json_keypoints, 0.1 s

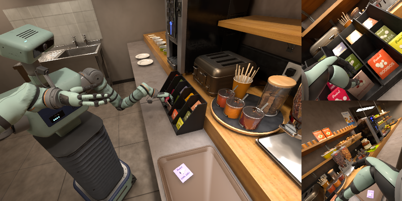R 452 35 1257, 29 94 -18, 96 -30 0, 81, tips 13 -10 103, 18 89 104, 3 90 105. L 458 470 894, 33 16 -93, -64 -69 -34, 13, tips 13 -27 105, 20 -52 105, 5 -52 105. Camera 811 -168 1478, -50 63 -60, 83 55 -11
{"right": {"points": [416.6, -78.1, 1278.8, 403.6, 49.5, 1257.1, 499.6, 19.7, 1257.2], "thumb": [12.6, -10.3, 103.3], "index": [17.8, 89.0, 104.3], "middle": [3.4, 89.6, 105.3]}, "left": {"points": [418.3, 451.3, 1005.9, 447.2, 459.2, 888.6, 468.2, 481.7, 899.8], "thumb": [12.6, -26.9, 104.5], "index": [19.8, -52.0, 105.2], "middle": [5.5, -52.5, 105.1]}}

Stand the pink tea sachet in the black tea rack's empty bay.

{"right": {"points": [417.1, -77.9, 1278.6, 404.0, 49.7, 1256.8, 500.1, 19.8, 1256.9]}, "left": {"points": [420.4, 446.4, 1004.4, 452.7, 463.6, 888.5, 476.2, 488.6, 905.0], "thumb": [12.7, -23.8, 104.1], "index": [19.8, -54.4, 104.9], "middle": [5.5, -54.8, 105.1]}}
